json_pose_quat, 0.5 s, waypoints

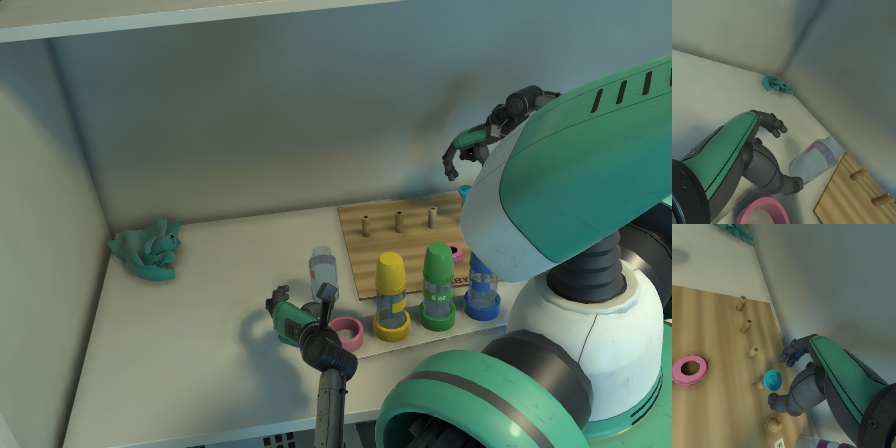R 492 -536 128, 0 -1 -100, 100 9 0, 51, tips 15 13 124, 23 80 125, 6 80 125, -10 40 66, -21 39 60. L 558 -87 71, 40 -85 -34, -90 -43 0, 74, tips 15 -2 124, 24 -91 125, 7 -92 125, -10 -40 66, -22 -39 60. Base. Camera -126 545 883, 56 -60 -57, -76 -65 -6
{"right": {"position": [0.492, -0.536, 0.128], "rotation": [0.002, 0.673, 0.740, -0.003], "gripper": 0.051, "thumb": [0.015, 0.013, 0.124], "index": [0.023, 0.080, 0.125], "middle": [0.006, 0.080, 0.125], "ring": [-0.010, 0.040, 0.066], "little": [-0.021, 0.039, 0.060]}, "left": {"position": [0.558, -0.087, 0.071], "rotation": [0.307, 0.692, -0.437, 0.486], "gripper": 0.074, "thumb": [0.015, -0.002, 0.124], "index": [0.024, -0.091, 0.125], "middle": [0.007, -0.092, 0.125], "ring": [-0.010, -0.040, 0.066], "little": [-0.022, -0.039, 0.060]}, "base": [0.000, 0.000, 0.000]}

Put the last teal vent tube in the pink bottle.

{"right": {"position": [0.495, -0.533, 0.110], "rotation": [0.005, 0.673, 0.740, 0.000], "gripper": 0.048, "thumb": [0.015, 0.016, 0.124], "index": [0.023, 0.078, 0.125], "middle": [0.006, 0.078, 0.125], "little": [-0.021, 0.039, 0.059]}, "left": {"position": [0.556, -0.087, 0.071], "rotation": [0.313, 0.688, -0.435, 0.489], "middle": [0.007, -0.091, 0.125], "ring": [-0.010, -0.040, 0.065]}}
